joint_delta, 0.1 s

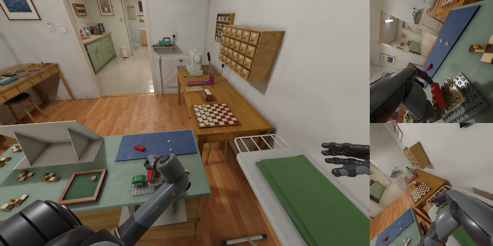R joints 11 70 3 114 -80 56 -122, 506 -163 397, -2 88 -47, 96 -11 -25, 96, tips 17 -13 122, 29 106 124, 6 107 125, -18 107 121. L joints -11 14 -14 116 -39 -100 43, 392 378 92, -31 39 -87, -70 -71 -7, 38, tips 16 -10 124, 27 -82 125, 6 -45 63, -13 -42 57. Torso joints 694. Camera 126 43 683, 69 39 -60, 49 -87 0

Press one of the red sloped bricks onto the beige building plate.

L494497494486492514519484t505468495i497531493m500500500r500501501
